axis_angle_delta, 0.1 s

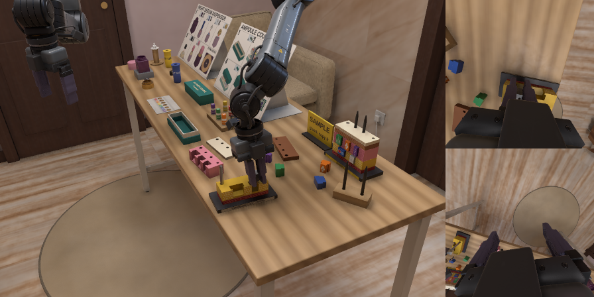R 390 43 1110, 0 0 -100, 0 -100 0, 94. L 218 524 901, 2 17 -99, 78 -62 -9, 17. Base. Camera 937 906 1481, -71 -48 -51, -53 84 -5

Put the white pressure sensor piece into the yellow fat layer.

right position: 0.0 0.0 0.0
left position: 0.1 0.1 -0.2; rotation: -0.01 -0.01 -1.00 0.2; gripper: 0.8
base: 0.0 0.0 0.0
